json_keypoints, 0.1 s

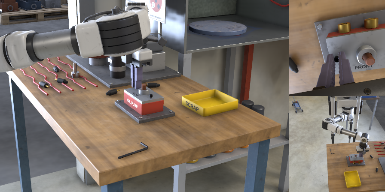R 709 74 73, 1 0 -100, 7 -100 0, 9. Base. Camera 111 -1075 528, 45 82 -36, 88 -48 1
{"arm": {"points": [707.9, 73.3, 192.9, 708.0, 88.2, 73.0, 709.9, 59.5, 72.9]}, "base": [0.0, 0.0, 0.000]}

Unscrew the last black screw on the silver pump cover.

{"arm": {"points": [707.1, 73.0, 192.9, 702.0, 81.4, 72.9, 713.8, 64.7, 73.0]}}
